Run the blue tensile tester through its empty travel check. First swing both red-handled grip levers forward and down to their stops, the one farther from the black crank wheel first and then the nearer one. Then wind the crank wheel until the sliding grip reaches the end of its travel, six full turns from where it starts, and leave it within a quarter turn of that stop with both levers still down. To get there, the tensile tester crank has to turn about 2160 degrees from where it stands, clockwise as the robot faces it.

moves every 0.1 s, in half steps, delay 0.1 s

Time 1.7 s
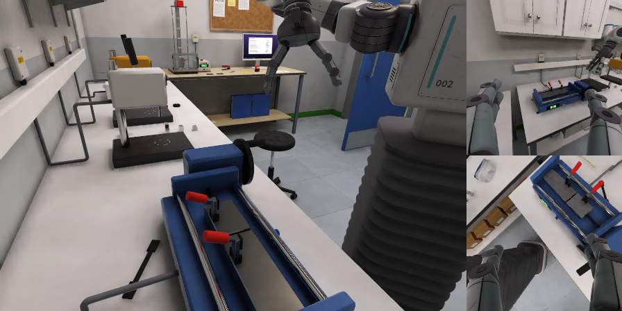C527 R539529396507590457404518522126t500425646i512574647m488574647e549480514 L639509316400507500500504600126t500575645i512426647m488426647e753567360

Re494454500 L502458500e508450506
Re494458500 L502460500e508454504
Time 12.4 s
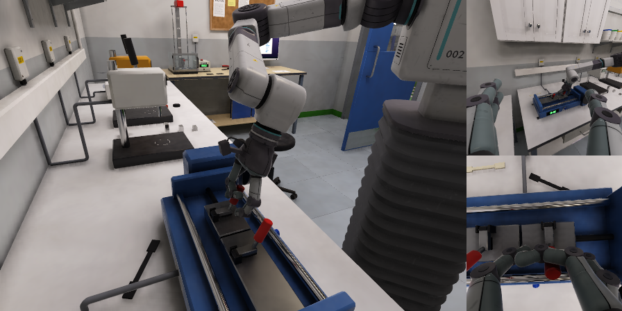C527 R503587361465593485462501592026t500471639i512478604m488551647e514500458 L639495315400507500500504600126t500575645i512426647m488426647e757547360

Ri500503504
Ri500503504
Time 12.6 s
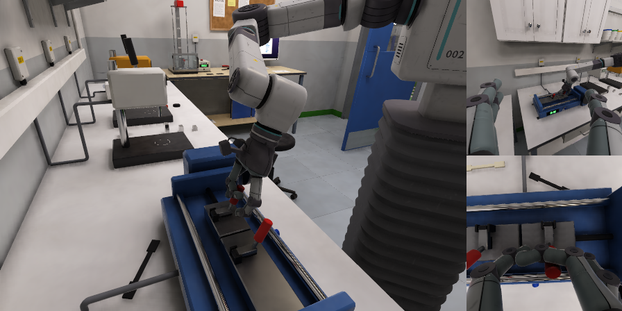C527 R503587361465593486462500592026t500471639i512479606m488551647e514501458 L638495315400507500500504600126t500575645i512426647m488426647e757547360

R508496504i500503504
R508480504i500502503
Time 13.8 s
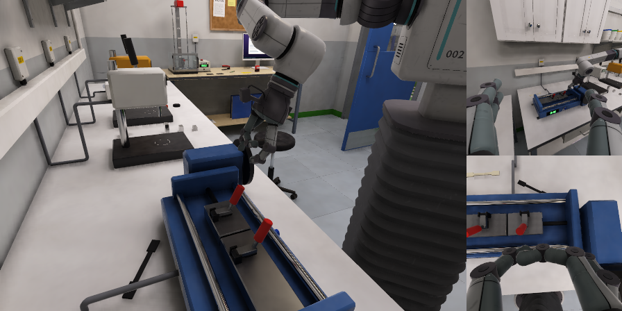C527 R511566383460591489461494592027t500471639i512479606m488551647e517482476 L639495315400507500500504600126t500575645i512426647m488426647e757547360

R536486598508500508500e533444560
R537488596506500508500e537442556
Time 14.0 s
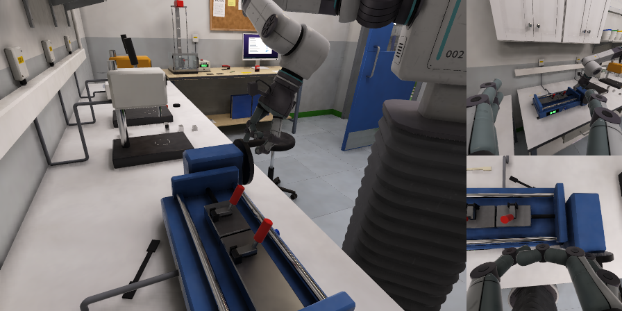C527 R515564393457590491462490592027t500471639i512479606m488551647e519475483 L639495315400507500500504600126t500575645i512426647m488426647e757547360

R536492598506500508500e541440552
R531510590506500506500e534450538
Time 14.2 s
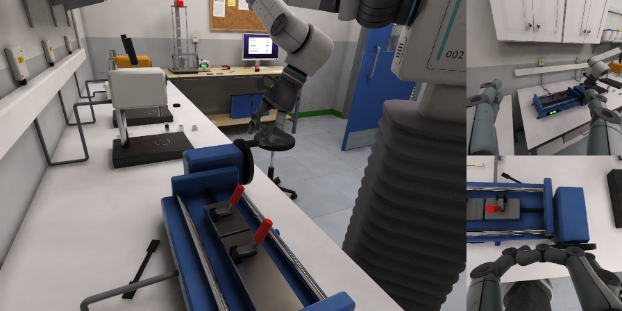C527 R518563403454589493462488592027t500471639i512479606m488551647e523470489 L639495315400507500500504600126t500575645i512426647m488426647e757547360

R524534575506500504500e517470515
R513556553e498496494
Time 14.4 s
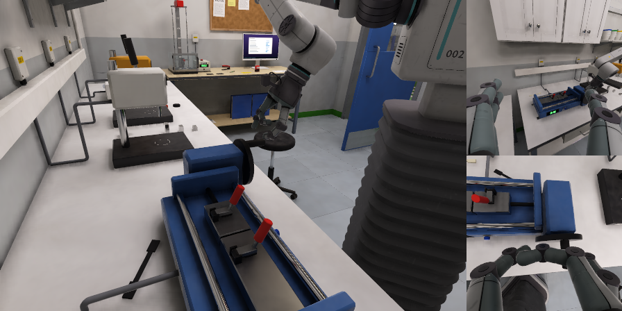C527 R521564413452587494462485591027t500471639i512479606m488551647e527464493 L639495315400507500500504600126t500575645i512426647m488426647e757547360

R502566530e485520483
R497562514e481532479
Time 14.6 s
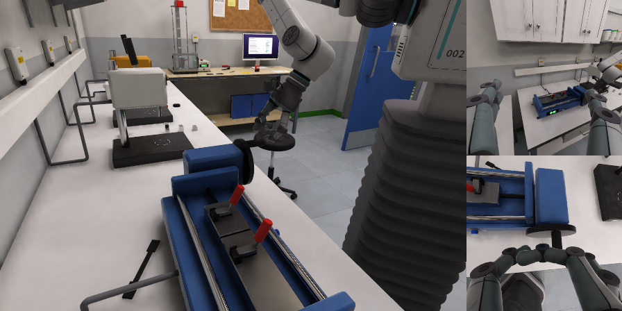C527 R523569419451587495462483591027t500471639i512479606m488551647e527463493 L639495316400507500500504600126t500575645i512426647m488426647e757547360

R498550508
R502532506
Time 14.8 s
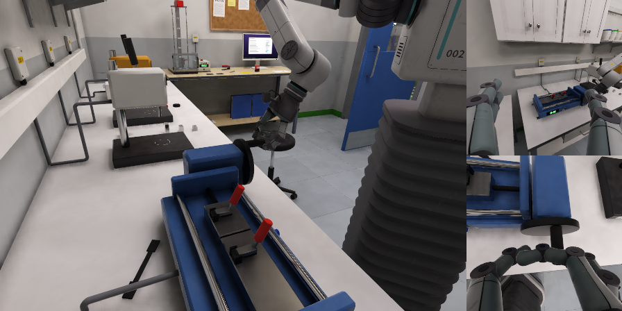C527 R522576420451587496462483591027t500471639i512479606m488551647e525466491 L639495315400507500500504600126t500575645i512426647m488426647e757547360

R502516506
R502506504
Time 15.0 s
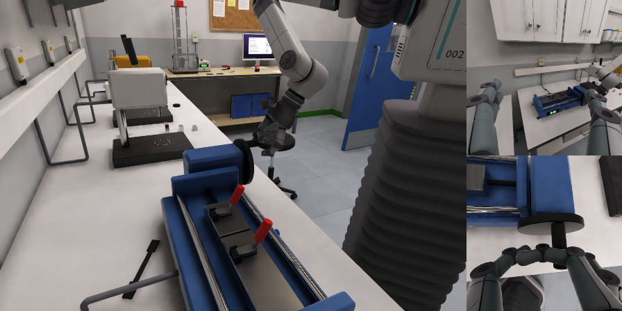C527 R522580421451587496462483591027t500471639i512479606m488551647e524468489 L638495315400507500500504600126t500575645i512426647m488426647e757547360

hold
hold
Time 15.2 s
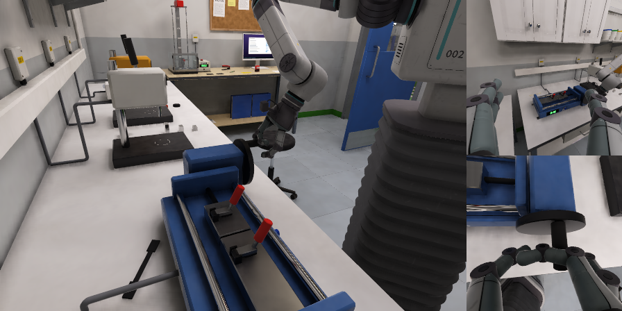C527 R522582421451587496462483591027t500471639i512479606m488551647e524468489 L639495315400507500500504600126t500575645i512426647m488426647e757547360

hold
Rt500497501m500492500
Rt500515498m500480500
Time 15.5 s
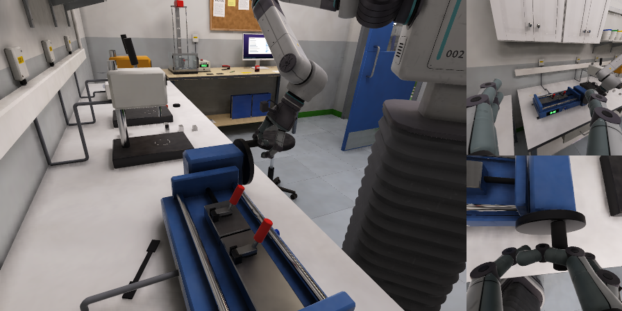C527 R522582421451587496462483591027t500471639i512479606m488551647e524468489 L639495315400507500500504600126t500575645i512426647m488426647e757547360

Rt500521498m500482501
Rt500523496m500484501
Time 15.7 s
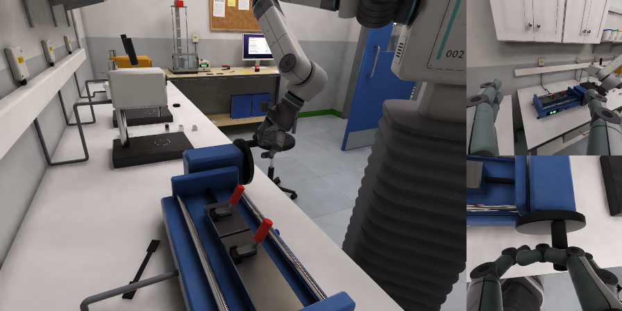C527 R522582421451587496462483591021t500473639i512479606m488543647e524468489 L639495315400507500500504600126t500575645i512426647m488426647e757547360

Rt500522493m500485500
Rt500519493m500485499
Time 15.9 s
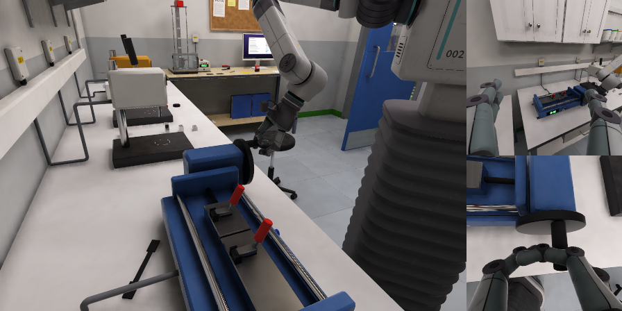C527 R522582421451587496462483591000t500489637i512479606m488532647e524468489 L639495315400507500500504600126t500575645i512426647m488426647e757547360

Rm500488499
Rt500507499i500499501m500484498
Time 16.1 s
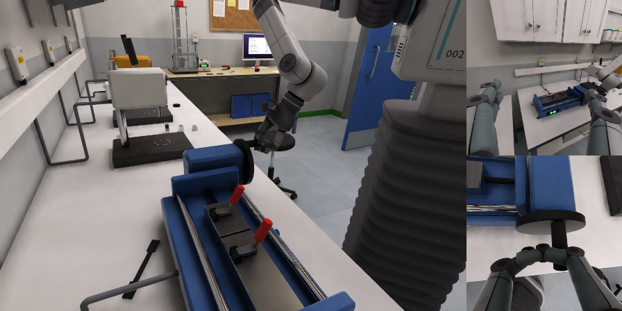C527 R522582421451587496462483591000t500501633i512480606m488525647e524468489 L639495315400507500500504600126t500575645i512426647m488426647e757547360

Rt500508497m500484497
Rt500513492m500484497
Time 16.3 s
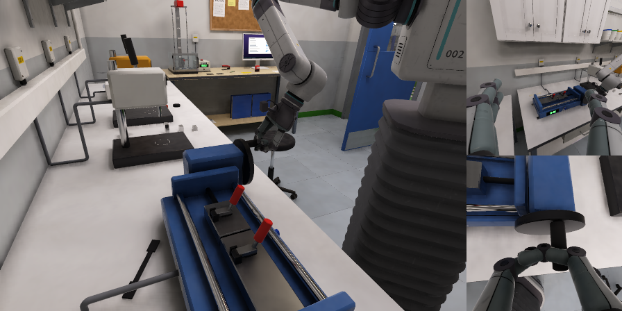C527 R522582421451587496462483591000t500503634i512481606m488522648e524468489 L639495315400507500500504600126t500575645i512426647m488426647e757547360

Rt500515489
Ri500498500
R502498500
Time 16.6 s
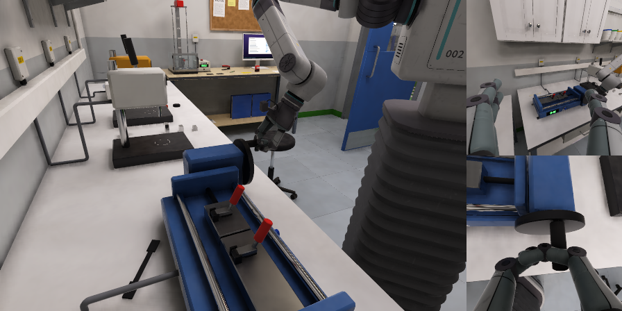C527 R522582421451587496462483591000t500504634i512482606m488521648e524468489 L639495315400507500500504600126t500575645i512426647m488426647e757547360

R497498516
R490502533
R481518555502502502500
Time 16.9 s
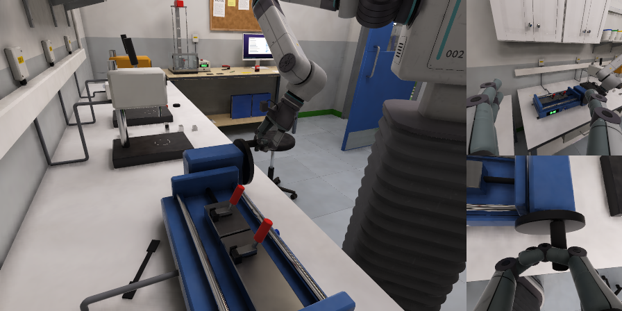C527 R522582422451587495461484591000t500504634i512482606m488521648e524467490 L639495315400507500500504600126t500575645i512426647m488426647e757547360

R474536567
R476562563m500488497
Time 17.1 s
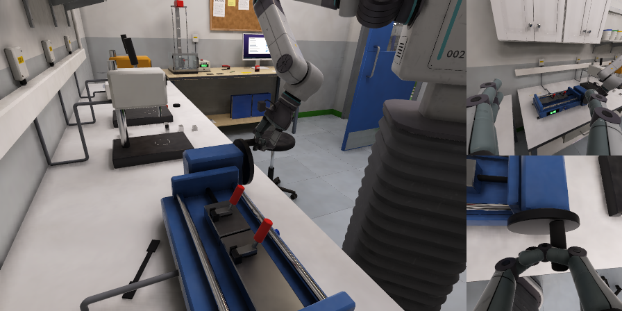C527 R521582424451587495461483591000t500504634i512482606m488520648e526465491 L639495315400507500500504600126t500575645i512426647m488426647e757547360

R483588547i500495502
R497602514i500494501
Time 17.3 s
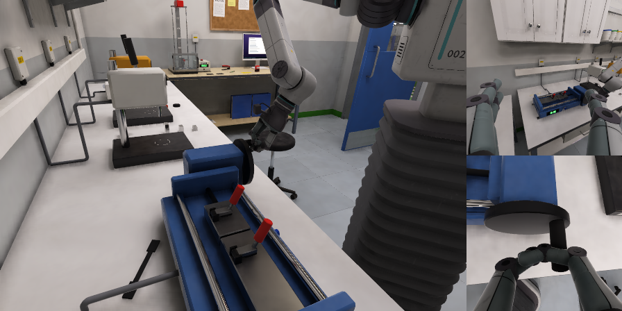C527 R518588432450587496462483591000t500505633i512481605m488518648e526465491 L639495315400507500500504600126t500575645i512426647m488426647e757547360

R511604481i500492499m500487496
R525582443
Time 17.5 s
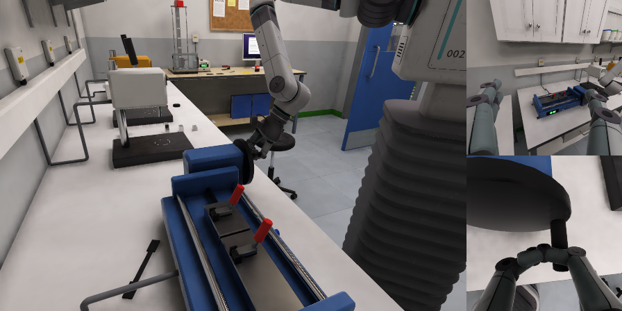C527 R517598434450587496462483591000t500506632i512480605m488520649e522471487 L639495316400507500500504600126t500575645i512426647m488426647e757547360

R535558420
R542520404i500499502
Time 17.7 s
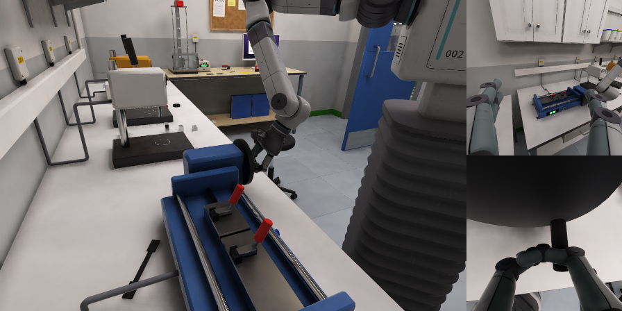C527 R518607430450587496462482591000t500506632i512480605m488520649e519481482 L638495316400507500500504600126t500575645i512426647m488426647e757547360

R544484398i500499503
R539444408i500498504
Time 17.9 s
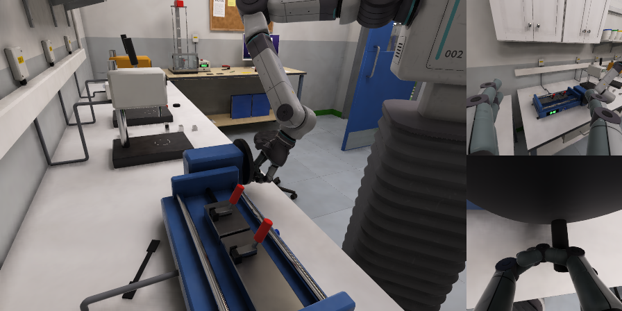C527 R522610422450587496462483591000t500506632i512480605m488521649e517489477 L638495316400507500500504600126t500575645i512426647m488426647e757547360

R530416432i500496504
R516396465i500494502
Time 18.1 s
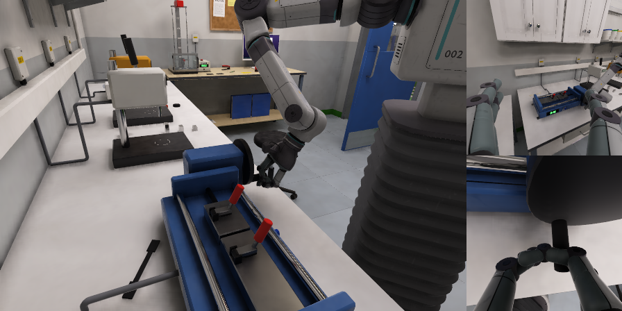C527 R526606412451587495462483591000t500506631i512481605m488521649e516492473 L638495315400507500500504600126t500575645i512426647m488426647e757547360

R504390496i500493500
R490398531
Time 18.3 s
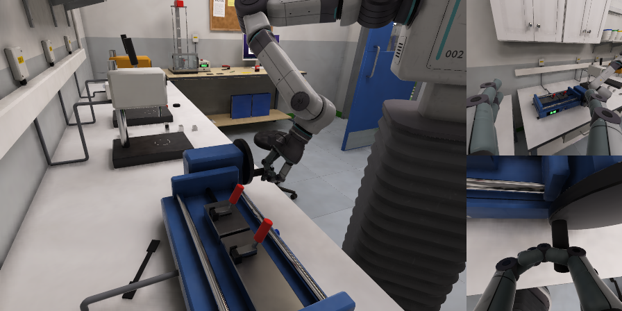C527 R527597408451587495462483591000t500506631i512481606m488521649e516489475 L639495315400507500500504600126t500575645i512426647m488426647e757547360

R481416557i500498501
R469446582e546408577
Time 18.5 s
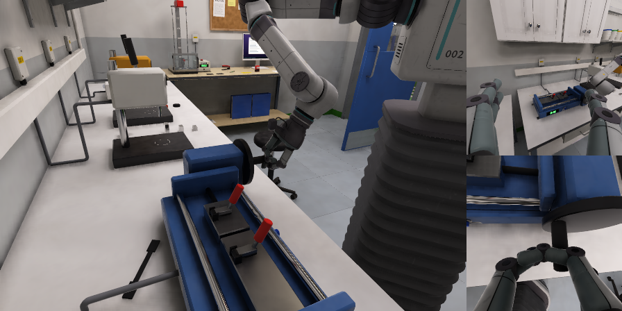C527 R526588411451587494462484591000t500505633i512480606m488521649e518481480 L638495315400507500500504600126t500575645i512426647m488426647e757547360

R464480596t500514490
R462518598m500485496
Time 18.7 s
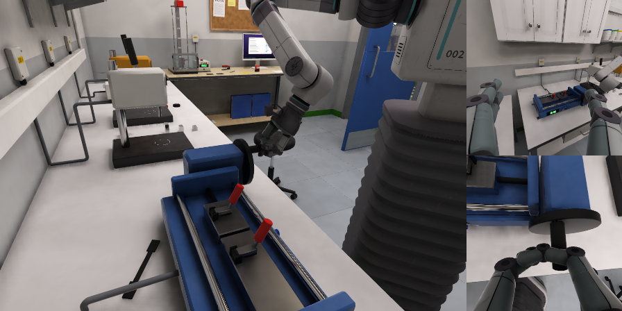C527 R524582417451587494461484591000t500504632i512480605m488521649e522471488 L639495315400507500500504600126t500575645i512426647m488426647e757547360

R465552590m500487496
R476580565m500490497
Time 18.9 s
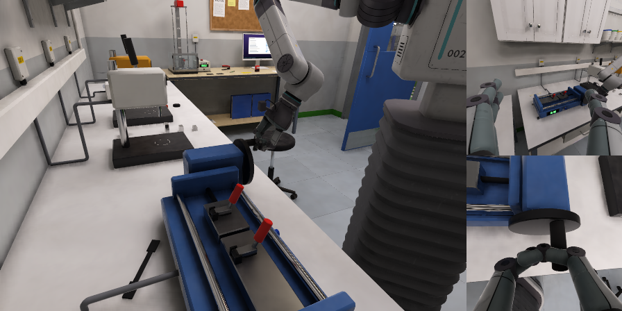C527 R520583426451587495462484591000t500504633i512480605m488518648e526465492 L639495315400507500500504600126t500575645i512426647m488426647e757547360

R488602537
R504602494i500497504 L498498500
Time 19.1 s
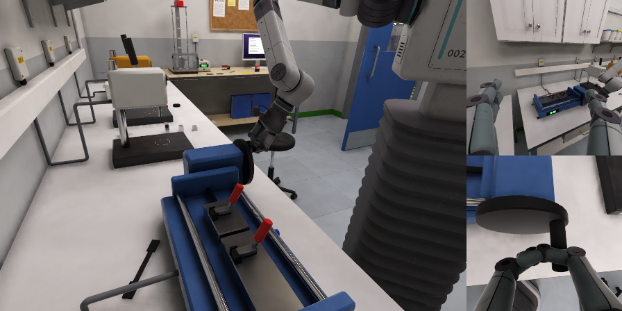C527 R517590433450587495462483591000t500505632i512480605m488518648e525466491 L639495315400507500500504600126t500575645i512426647m488426647e757547360

R518594461i500496503m500488497
R530568430t500511492i500495502
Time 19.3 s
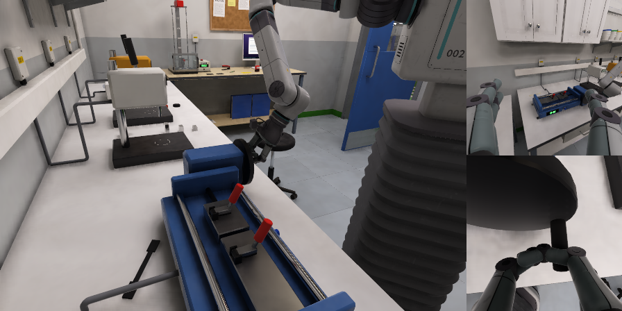C527 R517601434450587496462483591000t500506631i512481605m488520648e522474487 L639495316400507500500504600126t500575645i512426647m488426647e757547360

R539542410i500493501
R544500402t500510493i500493500m500486496 L504498500
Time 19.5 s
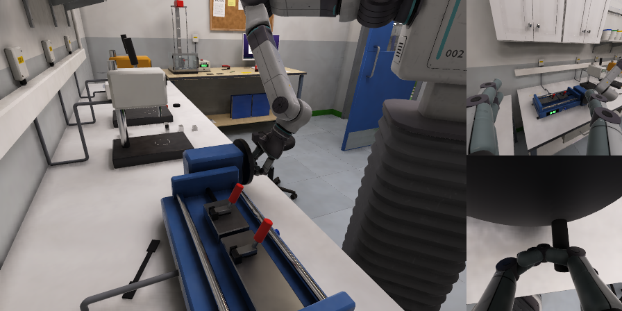C527 R519608428450587496462482591000t500507631i512480605m488522649e518484480 L638495316400507500500504600126t500575645i512426647m488426647e757547360

R544462400
R535426418i500499502
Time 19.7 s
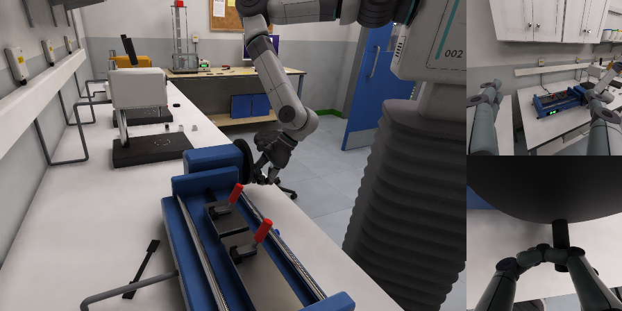C527 R523610419451587496462483591000t500507631i512480605m488522649e517490475 L638495316400507500500504600126t500575645i512426647m488426647e757547360

R525400445
R511390483t500511492i500498503
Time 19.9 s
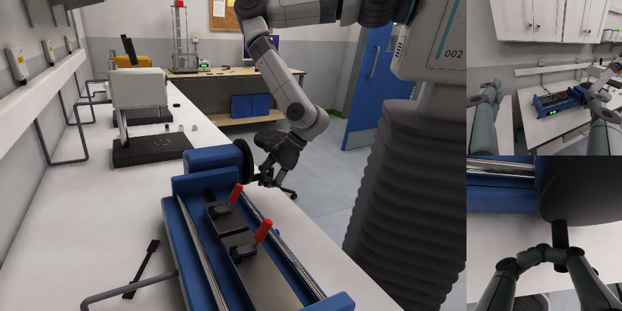C527 R526605411451587495462483591000t500506631i512480605m488521648e516492473 L638495315400507500500504600126t500575645i512426647m488426647e757547360

R497392516i500497504
R483408547i500495502
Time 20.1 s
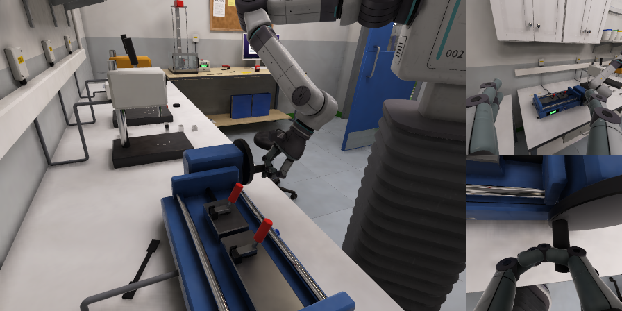C527 R527594409451587495462483591000t500507631i512481605m488522648e517487476 L639495315400507500500504600126t500575645i512426647m488426647e757547360

R474430573i500497502e545412585
R465464592 L506498500
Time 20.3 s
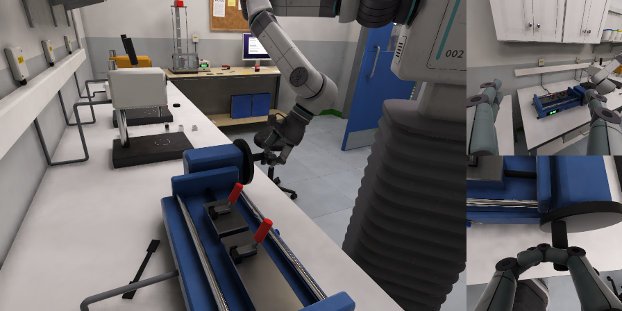C527 R526586412451587494461484591000t500505632i512480605m488523649e519479482 L638495315400507500500504600126t500575645i512426647m488426647e757547360

R462500600
R464542596t500511494i500499502
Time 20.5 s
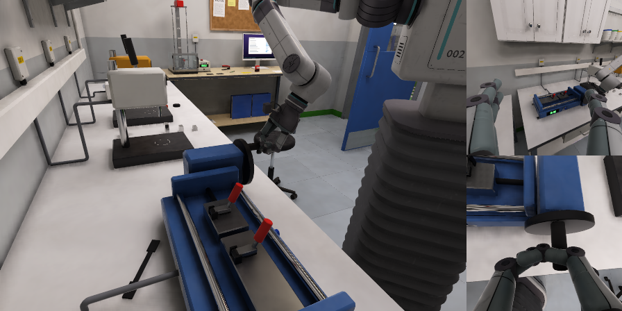C527 R524582417451587494461484591000t500505631i512480605m488523649e524470491 L639495315400507500500504600126t500575645i512426647m488426647e757547360

R469570582t500512493 L498496506
R483590551m500490497
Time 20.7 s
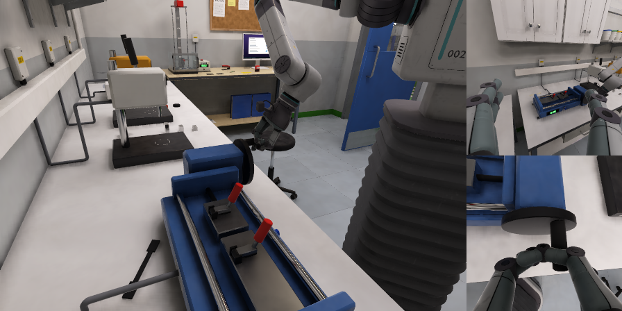C527 R519585428450587495462484591000t500505632i512480605m488519648e527466494 L639495315400507500500504600126t500575645i512426647m488426647e757547360

R497602514i500498504m500491498 L498498502
R511598475t500512491i500497504
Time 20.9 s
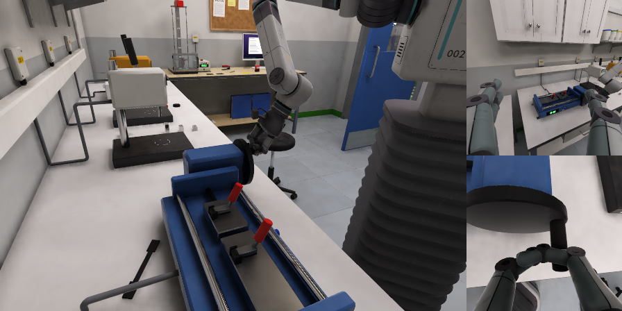C527 R517593434450587495462483591000t500506632i512480605m488518648e525469492 L639495316400507500500504600126t500575645i512426647m488426647e757547360

R525584443i500496503m500489497
R535552420
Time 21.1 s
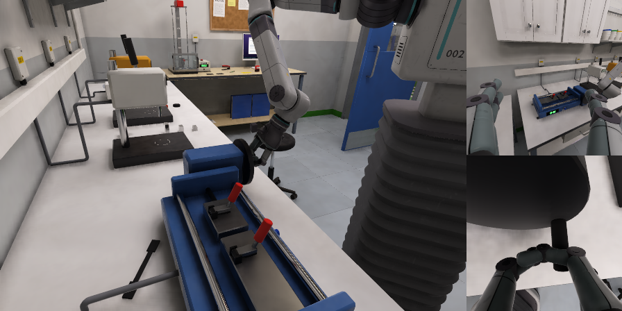C527 R517603432450587496462483591000t500507631i512480605m488521648e521477486 L639495316400507500500504600126t500575645i512426647m488426647e757547360

R542520404i500498502
R544478400i500497504 L504498498
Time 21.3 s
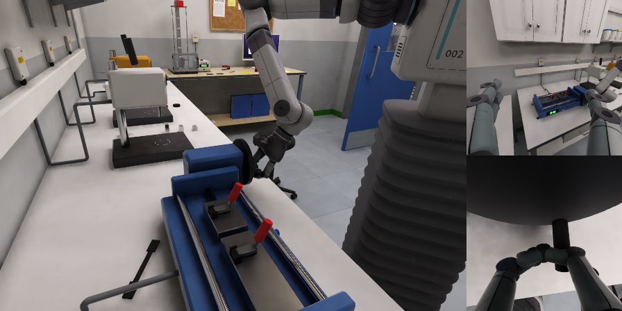C527 R520610426450587496462483591000t500507631i512480605m488523649e518486479 L638495316400507500500504600126t500575645i512426647m488426647e757547360

R542442404
R530412434
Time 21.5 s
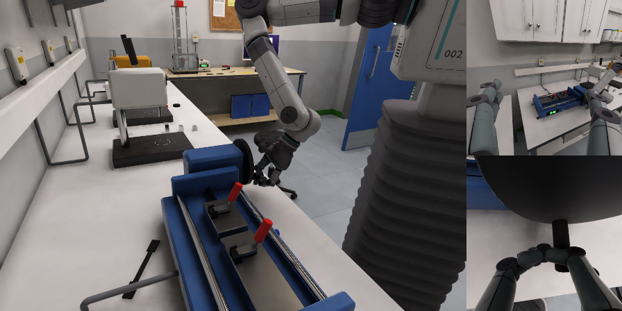C527 R524609416451587495462483591000t500507631i512481605m488523649e516491474 L638495316400507500500504600126t500575645i512426647m488426647e757547360

R516394465i500498502m500485496
R502392504i500497504
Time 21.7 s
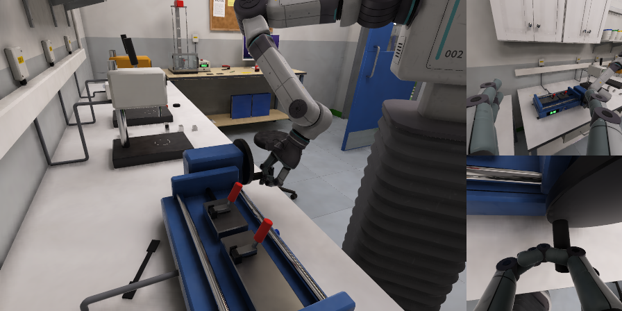C527 R527602409451587495462483591000t500507631i512481605m488523649e516491473 L638495315400507500500504600126t500575645i512426647m488426647e757547360

R490402533
R483428551i500498501e534436574
